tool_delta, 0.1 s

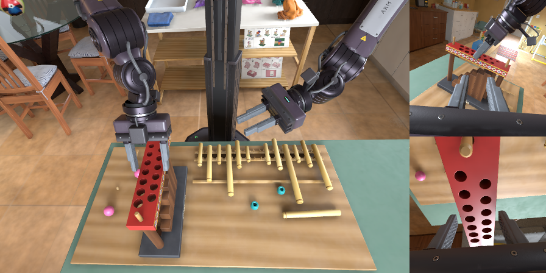R -151 426 283, -1 91 -41, 100 0 -2, 64. L 76 376 354, -92 21 -34, -38 -15 91, 27. Base. Camera 662, -4 76 65, 100 5 0

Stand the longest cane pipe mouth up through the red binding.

R494494463496499494500 L484503482511494461495 B500500500
